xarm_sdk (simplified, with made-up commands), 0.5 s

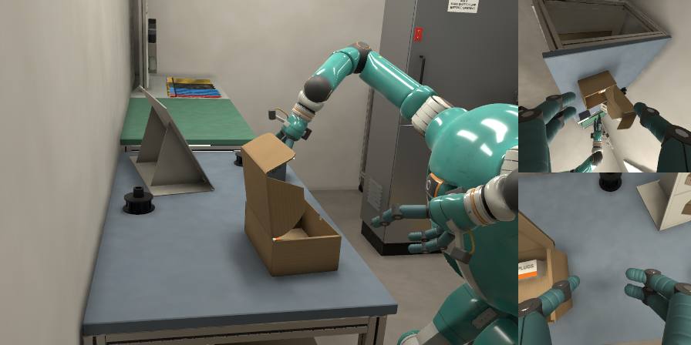R 530 -227 147, 47 2 -88, 4 -100 0, 61, tips 0 -44 143, 12 35 135, -12 34 134. L 368 316 194, 54 -62 -57, 83 26 50, 82, tips 0 51 146, 12 -48 147, -12 -49 147. Base. Camera 696 1137 566, -9 -95 -31, -100 8 5
right.set_servo_cartesian([530.2, -227.3, 146.9, -179.7, -28.0, 2.0])
right.set_gripper_position(410)
right.move_thumb(0.0, -43.6, 143.0)
right.move_index(11.5, 35.1, 135.3)
right.move_middle(-11.5, 33.5, 134.3)
left.set_servo_cartesian([367.5, 316.2, 193.8, 138.8, 40.9, 77.7])
left.set_gripper_position(553)
left.move_thumb(0.0, 50.5, 145.7)
left.move_index(11.5, -48.5, 146.6)
left.move_middle(-11.5, -48.6, 146.6)
base.move(0.0, 0.0, 0.0)

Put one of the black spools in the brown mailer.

right.set_servo_cartesian([631.4, -281.1, 154.6, -179.9, -28.5, -1.3])
right.set_gripper_position(336)
right.move_thumb(0.0, -34.1, 130.0)
right.move_index(11.5, 32.4, 130.7)
right.move_middle(-11.5, 32.5, 131.5)
left.set_servo_cartesian([367.7, 316.3, 193.6, 138.8, 40.9, 77.8])
left.set_gripper_position(550)
left.move_thumb(0.0, 50.8, 145.5)
left.move_index(11.5, -48.8, 146.6)
left.move_middle(-11.5, -48.1, 146.5)
base.move(-0.1, 0.1, 0.0)
